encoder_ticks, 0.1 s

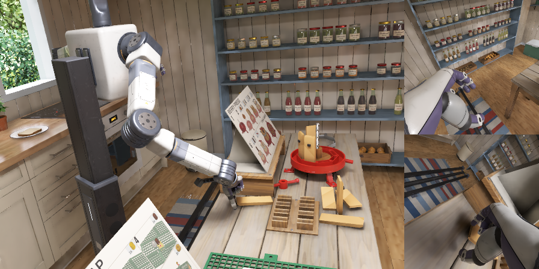R joints -47 33 22 84 107 -43 -114, 192 -477 37, 19 -8 -98, 72 69 8, 36, tips 15 11 124, 13 80 125, 6 44 74, -10 40 66, -22 39 60. L joints 16 83 -23 122 60 -39 65, 520 316 421, 20 -46 -86, -97 -20 -12, 53, tips 15 -13 124, 24 -81 126, 7 -81 125, -10 -40 66, -21 -39 60. Torso joints 908. Base. Camera -675 -1285 744, 64 69 -34, 71 -70 -11
1510,2422,2298,3008,3271,1553,747,36,15,11,124,13,80,125,6,44,74,-10,40,66,-22,39,60,2233,2989,1785,3431,2735,1604,2782,53,15,-13,124,24,-81,126,7,-81,125,-10,-40,66,-21,-39,60,908,0,0,2048

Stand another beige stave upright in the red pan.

1469,2436,2290,3091,3225,1634,789,37,15,11,124,14,82,125,6,44,74,-10,40,66,-21,39,60,2235,2987,1785,3431,2736,1601,2780,53,14,-13,124,24,-81,126,6,-81,125,-10,-41,66,-22,-39,59,907,0,0,2048
